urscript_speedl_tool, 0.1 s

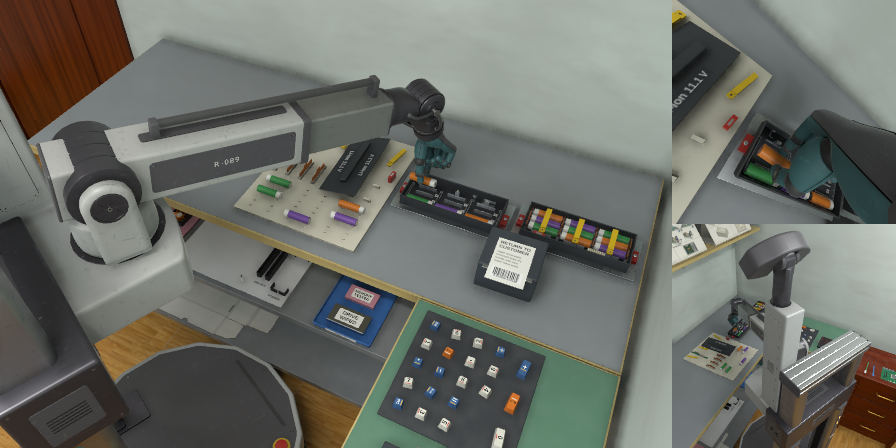R 182 960 1035, -15 92 -35, 58 37 73, 0, tips 15 33 122, 16 61 122, 7 32 71, -8 28 65, -17 31 57. Base. Camera 1030, -2 73 68, 100 2 0

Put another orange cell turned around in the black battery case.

speedl(in_tool([-0.023, 0.009, 0.034, -0.04, -0.17, -0.30]), a=5)
rq_move(255)
set_thumb([0.000, 0.000, 0.000])
set_index([0.000, 0.000, 0.000])
set_middle([0.000, 0.000, 0.000])
set_ring([0.000, 0.000, 0.000])
set_little([0.000, 0.000, 0.000])
set_base([0.000, 0.000, 0.00])
